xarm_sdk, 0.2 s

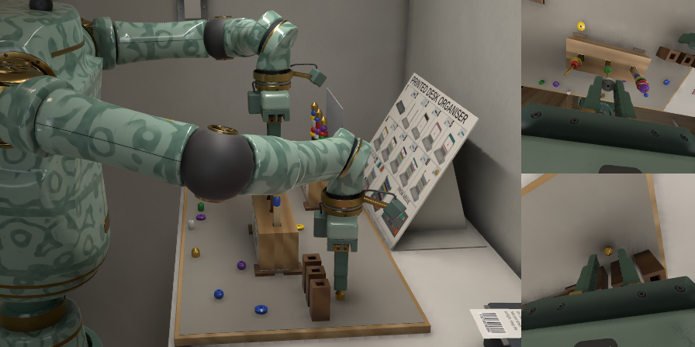R 554 -173 857, 0 0 -100, -17 -98 0, 31. L 463 24 1013, 1 0 -100, 0 -100 0, 19. Camera 348 -1192 1412, 7 94 -34, 100 -8 -1
right.set_servo_cartesian([553.7, -173.4, 857.1, -179.9, -0.2, -10.0])
right.set_gripper_position(241)
left.set_servo_cartesian([462.7, 24.1, 1013.1, 180.0, -0.5, 0.1])
left.set_gripper_position(150)

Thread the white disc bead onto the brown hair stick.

right.set_servo_cartesian([553.7, -173.5, 857.0, -179.9, -0.3, -10.1])
left.set_servo_cartesian([463.7, 24.6, 1010.3, 179.9, -0.6, 0.1])
left.set_gripper_position(0)
